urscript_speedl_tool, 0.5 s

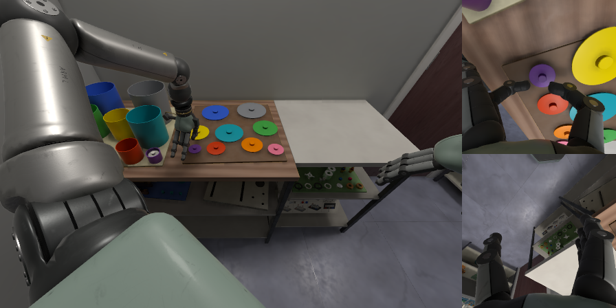R 415 328 210, 0 100 0, -76 0 64, 126, tips 0 -75 145, 23 74 147, 0 74 147, -23 74 147. L -174 506 570, 0 100 0, 35 0 94, 27, tips 0 24 129, 23 -99 132, 0 -21 131, -23 -99 133. Base. Head 40 45. Camera 563, 0 71 70, 100 0 0

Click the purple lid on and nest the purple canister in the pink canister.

speedl(in_tool([0.000, 0.000, 0.000, 0.00, 0.00, 0.00]), a=5) # right
rq_move(0) # right
set_thumb([0.000, 0.000, 0.000]) # right
set_index([0.000, 0.000, 0.000]) # right
set_middle([0.000, 0.000, 0.000]) # right
set_ring([0.000, 0.000, 0.000]) # right
speedl(in_tool([-0.016, 0.011, 0.008, -0.01, 0.00, 0.00]), a=5) # left
rq_move(200) # left
set_thumb([0.000, 0.000, 0.000]) # left
set_index([0.000, -0.001, -0.003]) # left
set_middle([0.000, 0.000, 0.000]) # left
set_ring([0.000, 0.000, 0.000]) # left
set_base([0.000, 0.000, 0.000])
set_head([0.00, 0.00])
